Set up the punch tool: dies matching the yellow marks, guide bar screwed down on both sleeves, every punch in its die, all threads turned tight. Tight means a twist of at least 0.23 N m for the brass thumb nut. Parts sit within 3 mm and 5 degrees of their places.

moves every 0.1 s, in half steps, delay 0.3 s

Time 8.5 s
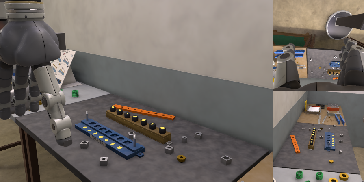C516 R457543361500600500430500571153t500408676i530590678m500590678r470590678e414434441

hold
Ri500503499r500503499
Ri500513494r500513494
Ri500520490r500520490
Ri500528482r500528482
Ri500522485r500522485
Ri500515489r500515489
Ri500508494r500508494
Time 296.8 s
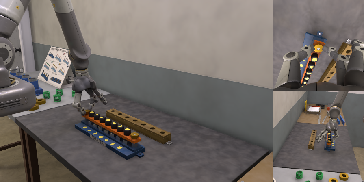C516 R441608544505600506556493582023t500476675i530607670m500522677r470607671e412449508

R500498500500508500500i500496502
hold
Ri500498500
Rt500519493m500470487r500505497
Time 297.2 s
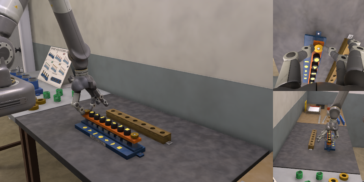C516 R441608544505600505565493576023t500476675i530599675m500522677r470603674e409449509

Rt500507498i500501500m500489497r500502499
R500496500t500499500i500502500m500501500r500501500
Rt500498500m500502500
R500496500t500497500m500503500
R500496500t500496499m500503499r500499501
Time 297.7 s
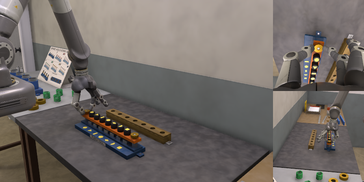C516 R441607544505600505565492576025t500475675i530599675m500523678r470603673e409449509

R501496498t500495500i500512493m500505500r500511493
Ri500518488m500504500r500512492
Ri500517489r500517487
R500500500i500509493r500511491
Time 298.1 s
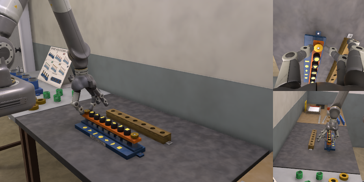C516 R441607545505600505566492575032t500471675i530600675m500526678r470603674e409448509

Ri500510492r500506495
Rr500505496
R500494500i500506495
R502486496500498500500
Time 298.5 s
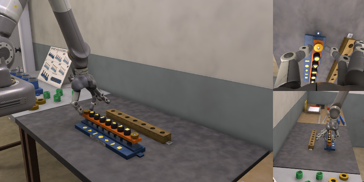C516 R441606544505600505566492575038t500468675i530617663m500529678r470615665e408448509

R518474479500496500500i500501499r500505496
R538466460500492500500i500501499r500505496
R555474441500488500500r500505496
R567488429500488500500i500502498r500504496
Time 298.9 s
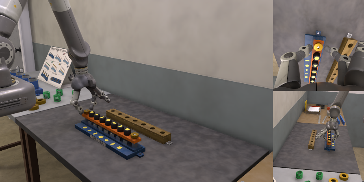C516 R441604544505600505565492575038t500468675i530624658m500529678r470618663e408446506

R571498424500488500500r500503497
R572502422500488500500
R572502422500488500500
R572504422500488500500
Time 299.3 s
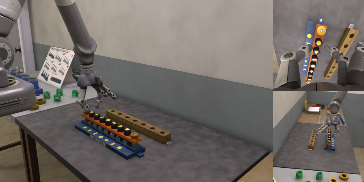C516 R454600530505600506559492581038t500468675i530623658m500529678r470623659e417443495

R572504422500486500500
R572504422500486500500
R569504423500488500500
R569502423498488499500
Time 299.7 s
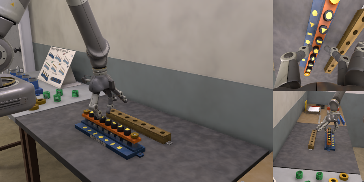C516 R470601513504600507550492586038t500468675i530623659m500529678r470624657e429444483

R572504422498488499500
R571506424500488500500
R567510429500488500500
R559514436500490500500
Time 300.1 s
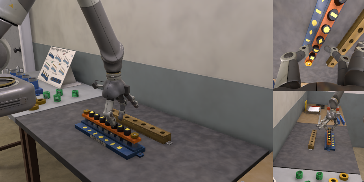C516 R485601496503600507541492591038t500468675i530623659m500529678r470624657e439447472

R535520461500494500500
R516522483
R504516495
R500508500
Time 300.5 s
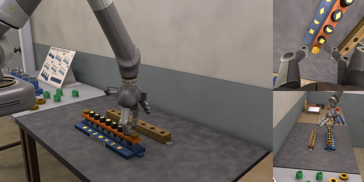C516 R499604481502600508533492594038t500468675i530623659m500529678r470624657e448452464

hold
hold
hold
R500500500498500499500t500508500i500502498m500492500
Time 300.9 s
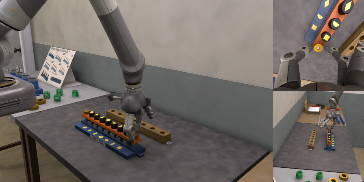C516 R500607480502600508533492594038t500468675i530623659m500529678r470624657e449453464

R500502500t500502500m500496499
Rt500512497i500499501m500482494r500495504
R500502500t500504500i500502498m500496500r500501500
Rm500502501
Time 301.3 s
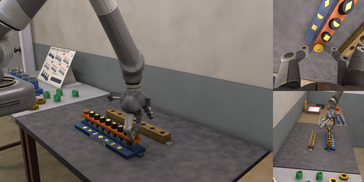C516 R500607480502600507533493594030t500472676i530622659m500525678r470624657e449453464

Rt500507498i500501499m500488496r500500501
Rt500518493i500498502m500470487r500494505
Rt500527488i500494505m500457477r500493506
R500500500501502498500i500492506m500459478r500492506
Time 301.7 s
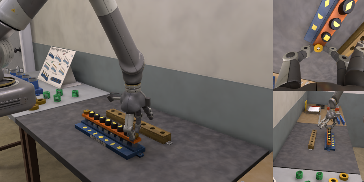C516 R500607480503600507533493594025t500475675i530621660m500523677r470623658e449453464

R500500500501508498500t500528488i500492506m500459478r500492506
R500498500500514500500i500494505r500492506
R500498500500522500500t500527488i500498502r500492505
R500500500500530500500i500499500r500492505
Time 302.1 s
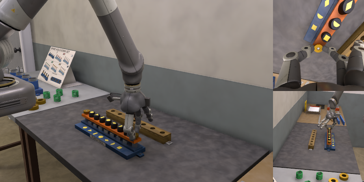C516 R500608480503600507535492593023t500476675i530611668m500522677r470615665e449453464

R500498500500530500500r500492505e494500524
R500498500500526500500m500458478r500492505
R500500500500516500500r500492505
hold
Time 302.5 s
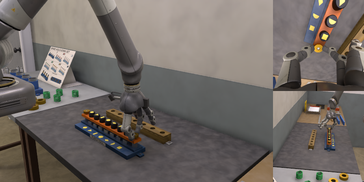C516 R500608480504600506553493584023t500476675i530604673m500522677r470605672e448453468

hold
R500498500500510500500
R500498500500516500500r500501499
R500500500500522500500
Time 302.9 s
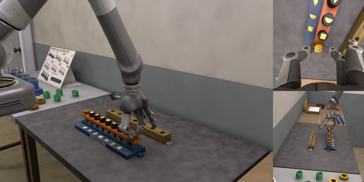C516 R500608480505600506556493582023t500476675i530602674m500522677r470598675e448453469

R500500500500528500500
R500498500500528500500i500506496r500498500
R500498500500524500500
R500500500500516500500r500496501
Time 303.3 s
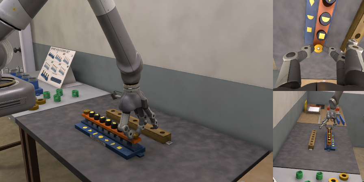C516 R500608480505600505568493573023t500476675i530602674m500522677r470599675e447453471

hold
hold
R500498500t500521492i500504498m500467485
R500496500t500507498i500501499m500488496
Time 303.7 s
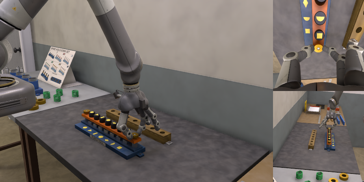C516 R500608480506600504575493566023t500476675i530603673m500522677r470595676e447453473

Rt500499500i500499500m500501500r500501500
R500496500t500498500i500499501m500502500
R500494500t500497500m500503500
Rt500497500m500503500
Ri500501499m500503500r500503498
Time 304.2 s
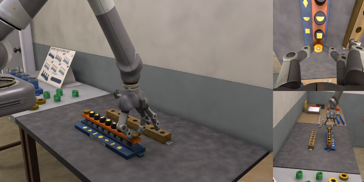C516 R500607480506600504575493566027t500474675i530603673m500524677r470595676e447453473

Ri500502499
Rt500498500i500511492m500502500r500515492
Ri500513491m500502500r500516491
R500498500t500496500i500514489m500504500r500520487
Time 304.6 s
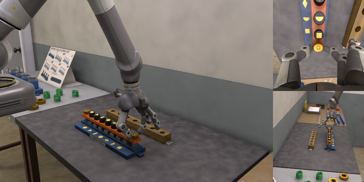C516 R500607480506600504576493565034t500470675i530604672m500527678r470597675e446452473

R500492500i500511491r500516489
R500480500i500508493
R500456500r500506495
R500430500i500503497r500502498
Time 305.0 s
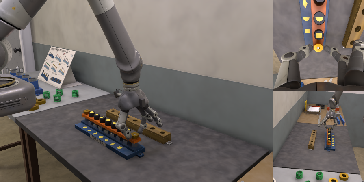C516 R500606480506600504576493565039t500468676i530617663m500530678r470615664e446452473

R498412499r500502498
R500406500r500505496
R502410501
R502422501r500503497
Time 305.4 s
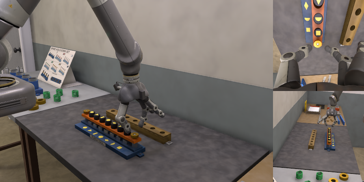C516 R500594480506600504576493565042t500466676i530623658m500531678r470621660e436444472

R500448500
R500474500
R502490501
hold
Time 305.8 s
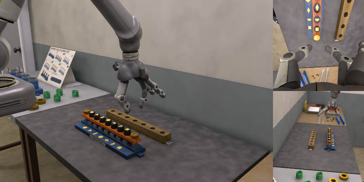C516 R500576480506600504576492565042t500466676i530624657m500532678r470625657e425438469

R500500500
hold
hold
hold
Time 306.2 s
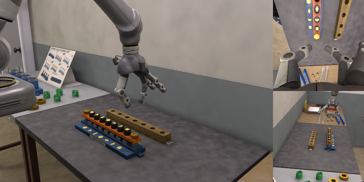C516 R500574480506600504576493565042t500466676i530624657m500532678r470625656e424438469

hold
hold
hold
hold
